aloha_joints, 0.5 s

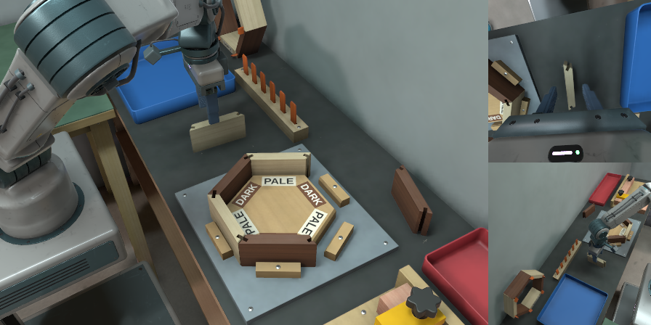R joints -109 -48 -87 127 -52 68 59, 422 -14 80, 0 0 -100, 15 99 0, 50. Torso joints 397. Camera 117 -742 654, 34 65 -68, 86 -51 -7
[-1.904, -0.831, -1.511, 2.224, -0.916, 1.186, 1.029, 0.45, 0.397]

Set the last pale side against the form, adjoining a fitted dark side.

[-1.923, -0.833, -1.534, 2.209, -0.930, 1.179, 1.028, 0.45, 0.397]
